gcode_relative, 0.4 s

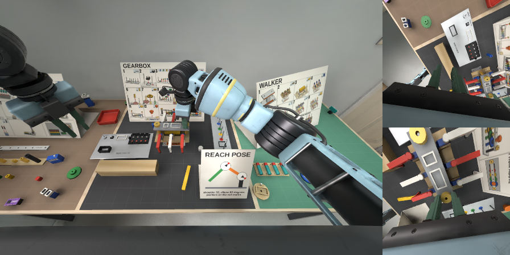R 559 22 913, 1 0 -100, 99 -15 1, 24. L 431 327 1025, 0 -1 -100, 80 -60 1, 24. Base. Head 0 49. Camera 192 0 1307, 66 0 -76, 0 -100 0

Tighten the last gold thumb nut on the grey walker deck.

T1 G91 G1 X0.3 Y0.0 Z0.0 A0.1 B-0.1 C-0.5 S38.4
